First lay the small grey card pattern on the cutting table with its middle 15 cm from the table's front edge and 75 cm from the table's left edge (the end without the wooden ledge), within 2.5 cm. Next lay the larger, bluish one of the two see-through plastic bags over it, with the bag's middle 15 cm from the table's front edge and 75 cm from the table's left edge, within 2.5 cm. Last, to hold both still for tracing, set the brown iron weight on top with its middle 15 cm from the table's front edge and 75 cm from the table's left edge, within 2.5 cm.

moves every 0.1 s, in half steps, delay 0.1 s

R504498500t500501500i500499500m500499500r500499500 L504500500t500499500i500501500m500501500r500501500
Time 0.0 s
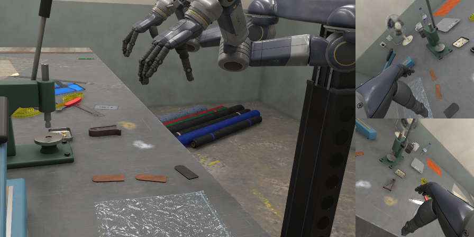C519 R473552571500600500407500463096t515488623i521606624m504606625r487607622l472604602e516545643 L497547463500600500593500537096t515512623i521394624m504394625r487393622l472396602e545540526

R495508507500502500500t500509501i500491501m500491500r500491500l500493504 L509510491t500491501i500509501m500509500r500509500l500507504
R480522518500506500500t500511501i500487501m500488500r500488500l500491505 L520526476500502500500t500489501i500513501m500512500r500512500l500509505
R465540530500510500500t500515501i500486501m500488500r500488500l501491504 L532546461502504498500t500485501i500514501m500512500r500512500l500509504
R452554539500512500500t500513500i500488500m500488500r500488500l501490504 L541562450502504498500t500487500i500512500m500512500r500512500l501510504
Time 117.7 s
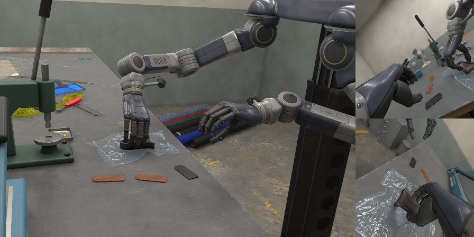C519 R475608509487599494542500409038t516520625i521573626m504572625r488570622l472569609e510563597 L526587479434571474566571526034t515478625i521429625m504429625r488428622l472426609e649590471

Rt499493500i500507500r500510500l501511500
Rl500507500
hold
R500488502t500501500
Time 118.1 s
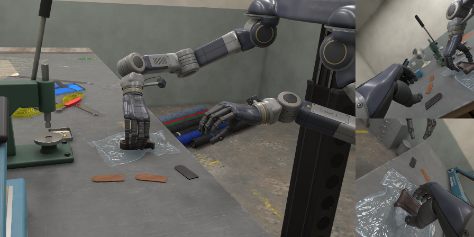C519 R475608509487599494542500409055t516511625i521581626m504581625r488581622l473583610e510563597 L526587479434571474566571526034t515478625i521429625m504429625r488428622l472426609e649590471

R500470502
R501450506500502500500
R501436512500506500500e487472515
R497434528500514500500e489474533
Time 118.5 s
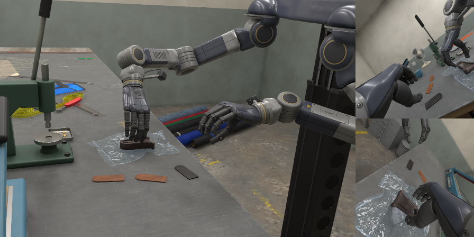C519 R475601510487599495541500409054t516512625i521581626m504581625r488581622l473584610e509561598 L526587479434571474566571526034t515478625i521429625m504429625r488428622l472426609e649590471

R493448551500524500500e497490555
R493464565500532500500e505504566
R491476567500534500500e511508565
R491480567500534500500e512506561
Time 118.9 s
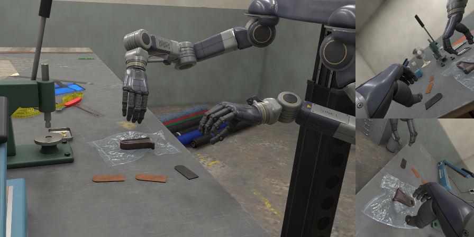C519 R473590521486599497522500402054t516512625i521581626m504581625r488581622l473584610e508558609 L526587479434571474566571526034t515478625i521429625m504429625r488428622l472426609e649590471

R491480567500534500500
R491480567500534498500
R491480567500534498500
R491480565500532500500
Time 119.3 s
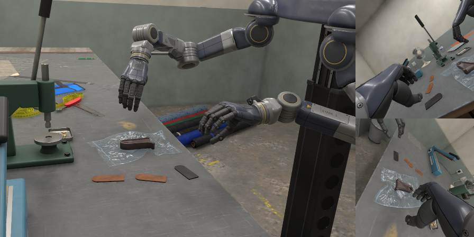C519 R470586536486599500495500400054t516512625i521581626m504581625r488581622l473584610e512560623 L526587479434571474566571526034t515478625i521429625m504429625r488428622l472426609e649590471

R490482561500532500500e517496545
R493484553500528500500
R496486539502520500500
R498492522502512500500
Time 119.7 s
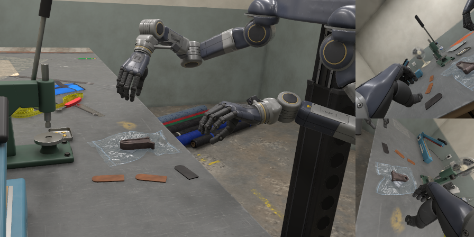C519 R468582549487599503473500404054t516512625i521581626m504581625r488581622l473584610e516560633 L526587479434571474566571526034t515478625i521429625m504429625r488428622l472426609e649590471

R499496510
hold
hold
hold
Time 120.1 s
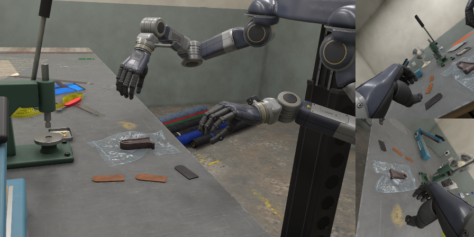C519 R468582551487599505470500405054t516512625i521581626m504581625r488581622l473584610e517560635 L526587479434571474566571526034t515478625i521429625m504429625r488428622l472426609e649590471

hold
hold
hold
hold
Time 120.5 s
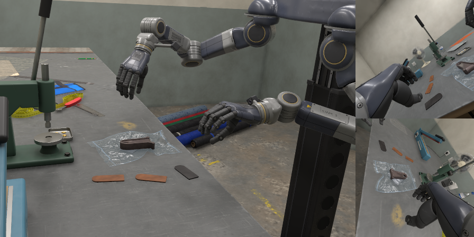C519 R468582551487599505470500405054t516512625i521581626m504581625r488581622l473584610e517560635 L526587479434571474566571526034t515478625i521429625m504429625r488428622l472426609e649590471

hold
hold
hold
hold
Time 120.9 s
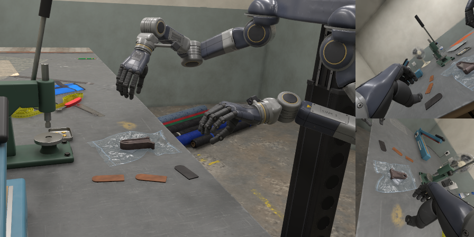C519 R468582551487599505470500405054t516512625i521581626m504581625r488581622l473584610e517560635 L526587479434571474566571526034t515478625i521429625m504429625r488428622l472426609e649590471

done
